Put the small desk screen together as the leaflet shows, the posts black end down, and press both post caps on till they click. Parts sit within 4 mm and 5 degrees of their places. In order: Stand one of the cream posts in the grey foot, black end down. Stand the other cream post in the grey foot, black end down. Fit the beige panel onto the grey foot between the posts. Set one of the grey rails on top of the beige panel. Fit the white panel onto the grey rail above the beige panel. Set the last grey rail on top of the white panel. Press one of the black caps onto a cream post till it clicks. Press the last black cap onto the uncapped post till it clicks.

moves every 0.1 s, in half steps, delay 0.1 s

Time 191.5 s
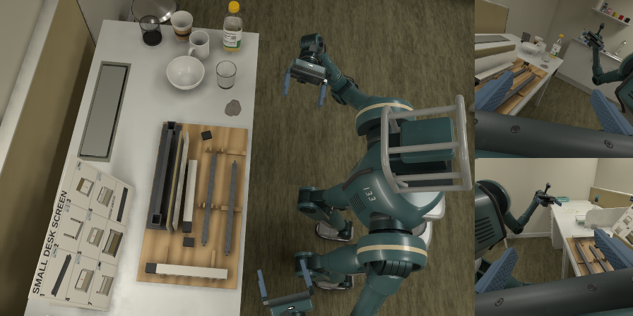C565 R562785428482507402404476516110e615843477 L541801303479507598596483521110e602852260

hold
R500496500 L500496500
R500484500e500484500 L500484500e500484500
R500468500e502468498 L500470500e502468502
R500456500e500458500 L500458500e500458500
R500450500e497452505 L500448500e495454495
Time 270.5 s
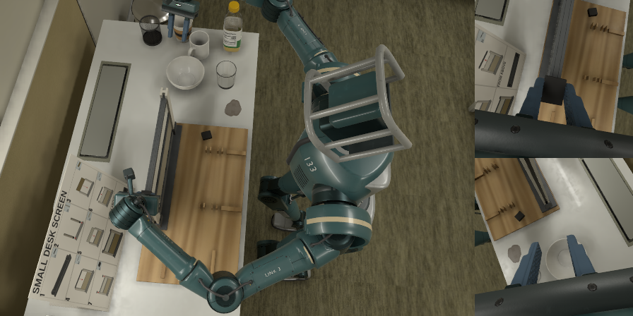C565 R459787487484584449405500531038e538754496 L445796351504587550600501491029e501771282

hold
hold
L498504498498500498500
hold
hold
L500504500
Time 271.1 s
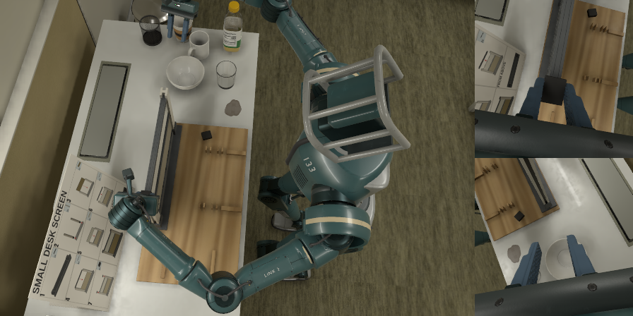C565 R458788487484584449405500531038e538754496 L444796351505587550600500491029e501771282

hold
hold
L500500500500500500500
hold
R500502500
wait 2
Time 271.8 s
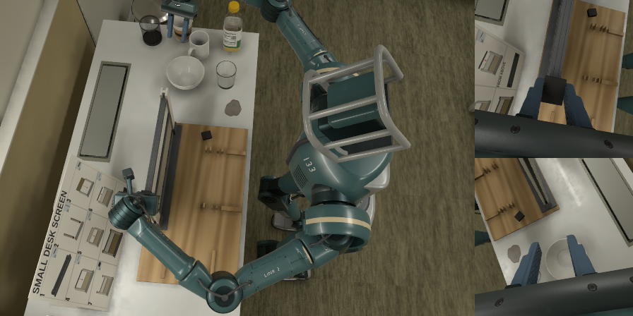C565 R458788487484584449405500531038e538754496 L445796351505587550600500491029e501771282

R507520483500506500500 L500500500500500500521
R515540467500514500516
R526558448502522500500
R535568429502530500500 L500498498
R542574419502536498500 L499480492496500500500
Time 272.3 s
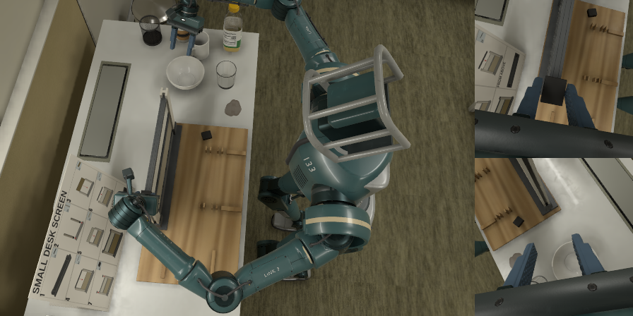C565 R463798478478585452410500543054e547757501 L445796351505587550600500491038e501771282

R546576414502540500500 L499458484496498500500
R554578416502542500500 L500456470500496500500
R558580417500542500500 L500464454502492500500
R558582421500542500500 L501484434500486500500
R558586425502544498500 L499502414502482500500
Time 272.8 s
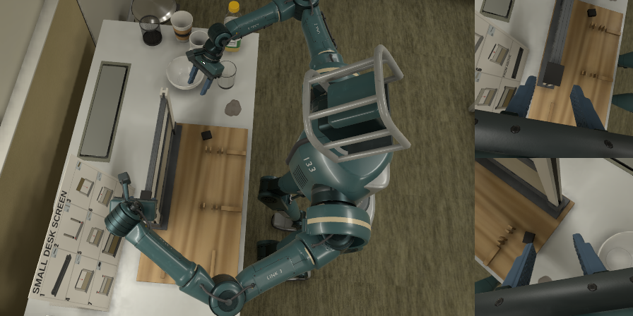C565 R477819455462586465432500574054e564763507 L444787342502587549600500495050e502766279

R555584432502546498500 L500514398502478500500
R549584438500544500500 L500516390502476500500
R530586450500538500500e457544487 L501510388502480500500
R507586461500528500500e444550480 L502502392502486500500
R490576473500518502500 L499498410500492498500
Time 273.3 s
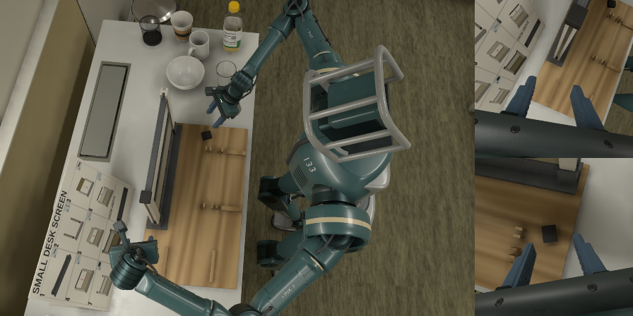C565 R490843438454587482465501594054e559770505 L445789313492586550599500515050e514768263

R481558485 L501494434
R484534495500502500500 L501494464500500500500
hold
R498500500 L500500498
hold
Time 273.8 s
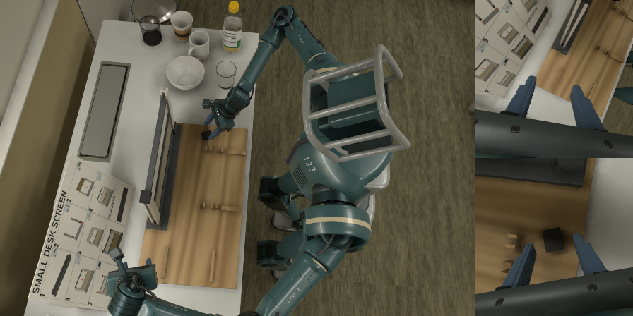C565 R487854435453587485470501595054e550777501 L445788301492586550598499517050e519767259

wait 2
R496514496500500498500
R492528495498498498500
R489532493
R490528495
R492516497
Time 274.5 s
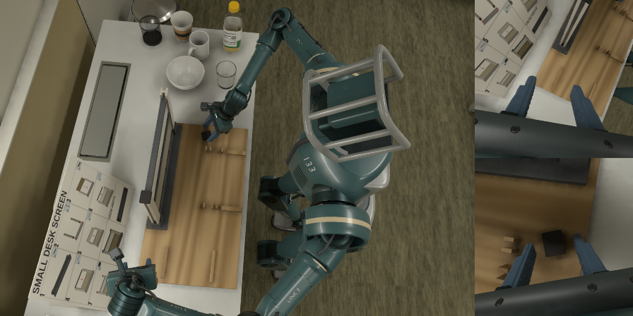C565 R485859434454587483469502595054e547781499 L445788301492586550599499517050e518767259

hold
hold
R500500500500500500460
R500500500500500498460
R500500500500500498460
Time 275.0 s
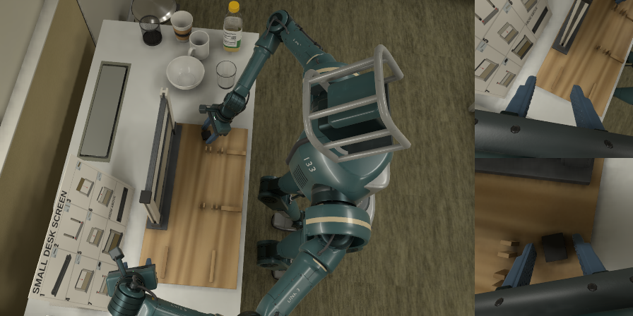C565 R484861434454587483469502595049e547781499 L445788301492586550599499517050e518767259

R500500500500500500460
hold
hold
hold
hold
R500476502
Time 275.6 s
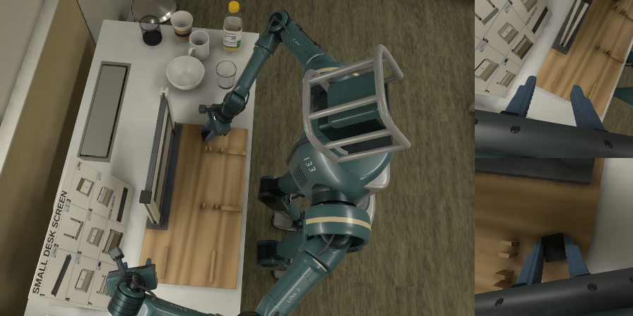C565 R484860434454587483469502595029e547781499 L445788301492586550599499517050e518767259

R498448502500498500500
R494420502500490502500e515458515
R492402503500480506500e526448520
R488388505499470508500
R484384505499462510500
